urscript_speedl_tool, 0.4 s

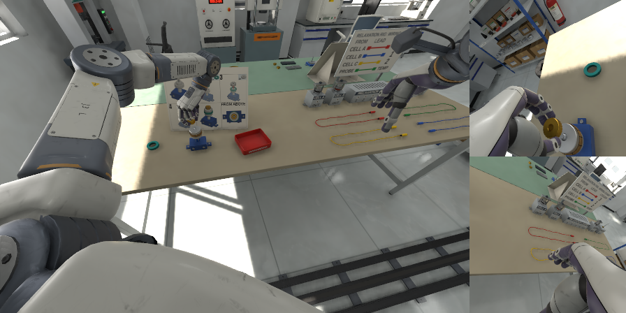R 384 235 353, 0 100 0, 37 0 93, 96, tips 15 -12 123, 21 106 124, 4 106 125, -13 107 122, -28 104 102. L -183 395 551, 0 100 0, 74 0 67, 25, tips 15 -27 125, 24 -68 125, 6 -66 126, -10 -41 61, -21 -40 55. Head 22 49. Camera 1372, 0 75 66, 100 0 0

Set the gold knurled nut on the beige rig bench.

speedl(in_tool([0.000, 0.000, 0.000, 0.00, 0.00, 0.00]), a=5) # right
rq_move(0) # right
set_thumb([0.000, 0.000, 0.000]) # right
set_index([0.000, 0.000, 0.000]) # right
set_middle([0.000, 0.000, 0.000]) # right
set_ring([0.000, 0.000, 0.000]) # right
set_little([0.000, 0.000, 0.000]) # right
speedl(in_tool([0.023, -0.117, 0.005, 0.00, -0.01, 0.71]), a=5) # left
rq_move(229) # left
set_thumb([0.001, -0.004, -0.002]) # left
set_index([0.000, 0.000, 0.000]) # left
set_middle([0.000, 0.003, -0.002]) # left
set_ring([0.000, 0.000, 0.000]) # left
set_little([0.000, 0.000, 0.000]) # left
set_head([0.00, 0.00])
